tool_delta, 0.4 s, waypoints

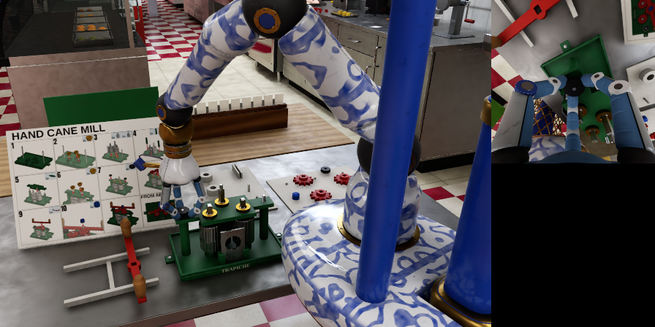R -152 553 874, -1 100 2, 62 -1 78, 24, tips 0 -18 145, 18 11 146, -18 9 146. Base. Camera 689, -1 44 90, 100 1 0

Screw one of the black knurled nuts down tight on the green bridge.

R502500499498500609487t500501500i500500501m501500500 B500500500
